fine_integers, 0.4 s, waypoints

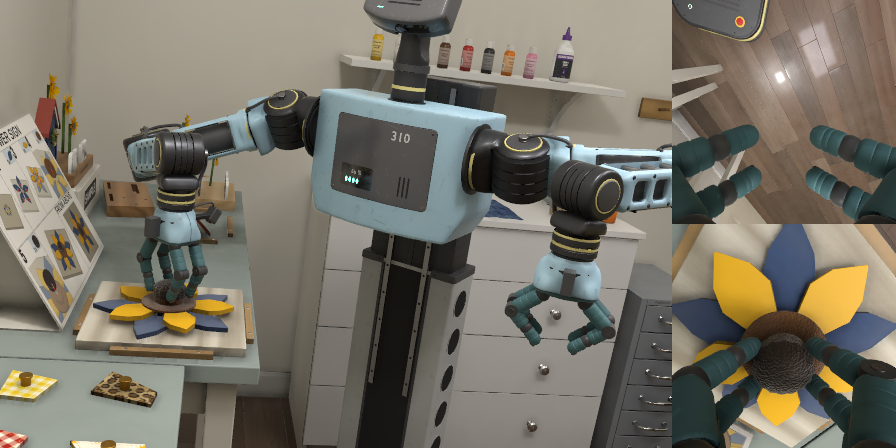R 411 -196 911, 0 0 -100, 13 99 0, 36, tips 19 -26 131, 19 26 131, -19 26 131, -19 -28 131. L 301 394 971, 0 0 -100, -26 97 0, 34, tips 18 25 109, 19 -25 110, -19 -25 110, -19 25 109. Base. Camera 1260 605 1355, -83 -49 -26, -53 84 12
41096,-19639,91095,-2101,-31316,-16,3590,1917,-2608,13051,1857,2602,13118,-1857,2603,13093,-1857,-2754,13103,30101,39442,97113,-4048,31119,0,3394,1835,2515,10939,1857,-2499,10954,-1857,-2503,10981,-1857,2470,10926,0,0,0

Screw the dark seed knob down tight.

41088,-19666,91048,-2646,-31263,-6,4849,1813,-3228,13148,1857,3193,13118,-1857,3203,13093,-1857,-3175,13101,30109,39448,97108,-4049,31119,7,3386,1835,2550,10934,1857,-2512,10951,-1857,-2495,10962,-1857,2478,10917,0,-10,0
